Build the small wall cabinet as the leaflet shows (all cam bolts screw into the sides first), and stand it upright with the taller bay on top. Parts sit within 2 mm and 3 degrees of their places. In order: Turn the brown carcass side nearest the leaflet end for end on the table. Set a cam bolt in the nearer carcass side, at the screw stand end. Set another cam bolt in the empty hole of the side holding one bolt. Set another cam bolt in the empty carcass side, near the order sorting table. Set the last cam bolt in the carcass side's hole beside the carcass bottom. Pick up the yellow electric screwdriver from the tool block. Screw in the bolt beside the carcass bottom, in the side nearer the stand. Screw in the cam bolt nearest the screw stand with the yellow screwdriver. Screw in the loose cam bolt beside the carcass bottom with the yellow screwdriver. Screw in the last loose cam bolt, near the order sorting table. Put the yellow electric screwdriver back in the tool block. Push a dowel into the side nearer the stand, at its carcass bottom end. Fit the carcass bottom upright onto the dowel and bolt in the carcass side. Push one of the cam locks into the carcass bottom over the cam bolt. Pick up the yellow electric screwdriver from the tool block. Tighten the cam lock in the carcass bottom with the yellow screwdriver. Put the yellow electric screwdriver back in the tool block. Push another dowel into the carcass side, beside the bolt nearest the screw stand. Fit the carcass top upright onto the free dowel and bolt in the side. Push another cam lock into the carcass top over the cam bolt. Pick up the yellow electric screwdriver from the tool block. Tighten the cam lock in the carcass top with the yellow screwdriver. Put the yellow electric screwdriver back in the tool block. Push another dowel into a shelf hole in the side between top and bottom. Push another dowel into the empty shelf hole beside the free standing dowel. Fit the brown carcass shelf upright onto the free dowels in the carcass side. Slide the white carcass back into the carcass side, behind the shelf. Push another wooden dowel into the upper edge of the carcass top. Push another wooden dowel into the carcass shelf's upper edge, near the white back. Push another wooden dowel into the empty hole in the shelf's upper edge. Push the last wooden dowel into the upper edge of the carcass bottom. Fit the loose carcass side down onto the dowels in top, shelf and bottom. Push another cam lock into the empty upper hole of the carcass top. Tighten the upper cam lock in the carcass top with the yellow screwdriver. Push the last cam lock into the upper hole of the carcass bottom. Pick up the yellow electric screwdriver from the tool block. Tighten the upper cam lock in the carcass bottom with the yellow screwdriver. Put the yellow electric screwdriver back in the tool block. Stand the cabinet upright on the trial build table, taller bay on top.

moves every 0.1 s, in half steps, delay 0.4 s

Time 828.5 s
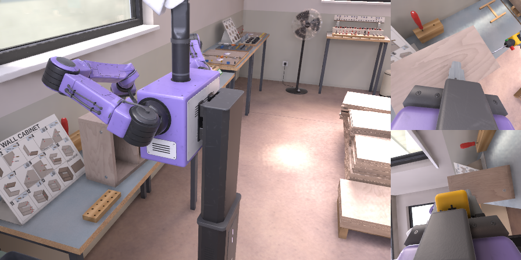C525 R453650677417500445500600501046e496578664 L420635612471575560590500544000e400573506

hold
hold
hold
hold
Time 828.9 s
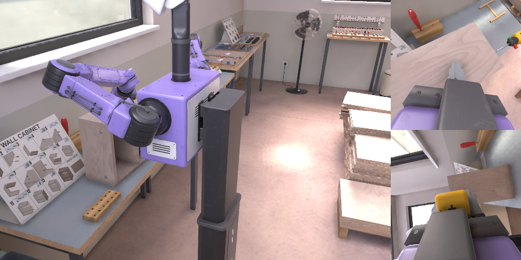C525 R453650677417501445500600501046e496578664 L420637613470573561590500543000e400574507

R495500504
hold
hold
hold
R492500488
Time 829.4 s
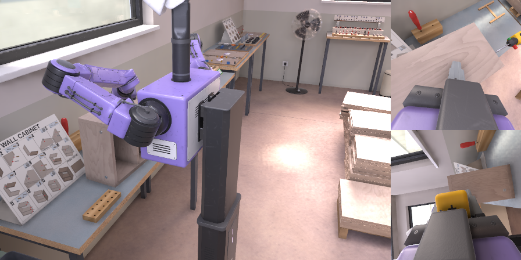C525 R453650677417501445500600501046e496578664 L420637612470573562590500543000e400574507

R488498474
R487498471
R488498474
R490498482
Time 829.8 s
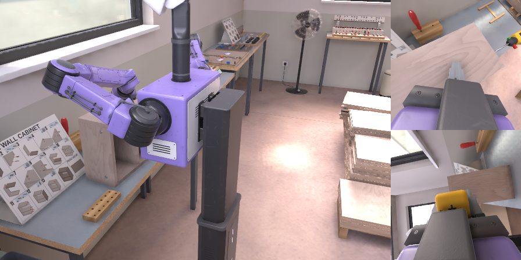C525 R453651677417501445500600501046e496578664 L420637612470573562590500543000e400574507

R491500486
R493500492
hold
hold
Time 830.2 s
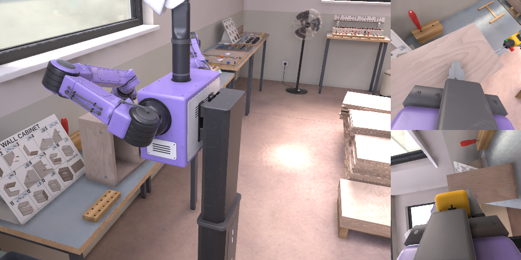C525 R451650672417501445500600501046e493576663 L420637612470573562590500543000e400574507

hold
hold
hold
hold
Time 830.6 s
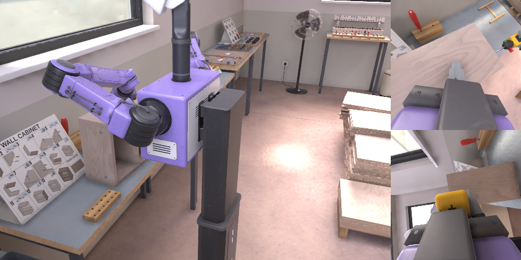C525 R450650671417500445500600500046e493576663 L420637612470573562590500543000e400574507

R494500495
R493500492
R491500490
R490500488
hold
R489500487
hold
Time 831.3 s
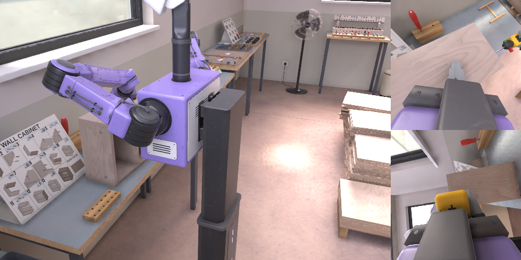C525 R450650671417500445500600500046e493576663 L420637612470573562590501543000e400574506

hold
hold
hold
R487500485
